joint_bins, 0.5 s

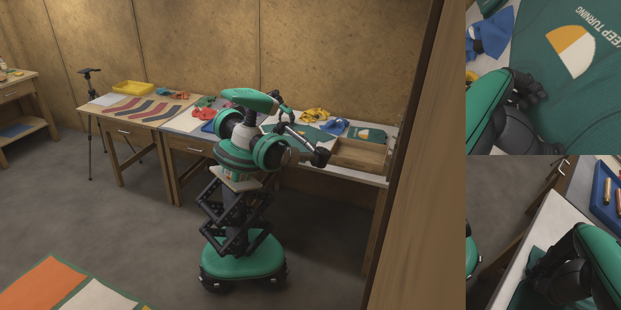R joints 85 18 -79 114 90 -68 -26, 306 126 16, 0 0 -100, -47 88 0, 1, tips 14 34 125, 20 50 125, 3 51 126, -12 48 122, -27 49 109. L joints 87 47 -57 54 99 -80 -61, 655 342 27, -2 3 -100, -47 88 4, 65, tips 15 -7 125, 21 -87 126, 4 -87 125, -13 -87 122, -27 -89 109. Torso joints 141. Base. Camera -853 -1352 1164, 44 72 -53, 83 -55 -5

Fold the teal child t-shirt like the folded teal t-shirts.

128 128 128 128 128 128 128 0 128 128 128 128 128 128 128 128 128 128 128 128 128 128 128 124 128 128 128 128 131 126 171 128 128 128 128 128 128 128 128 128 128 128 128 128 128 128 128 128 128 128
